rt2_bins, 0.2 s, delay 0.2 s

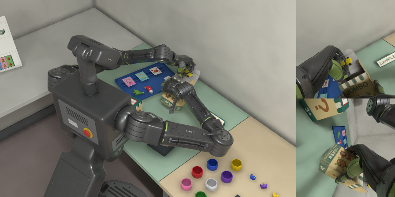R 459 -101 134, 61 6 -79, -4 100 5, 96, tips 16 -13 123, 22 105 124, 4 100 126, -13 99 122, -28 105 102. L 544 -119 205, 13 -15 -98, -97 19 -16, 8, tips 17 -31 106, 18 -62 108, 6 -45 62, -10 -43 56, -22 -42 51. Base. Camera -682 -844 1396, 57 45 -69, 61 -79 -2

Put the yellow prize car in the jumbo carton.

0 128 128 128 128 128 128 28 128 128 128 128 128 128 128 128 128 128 128 128 128 128 128 128 128 128 128 128 129 255 128 128 128 128 128 128 128 128 128 128 128 128 128 128 128 128 128 128
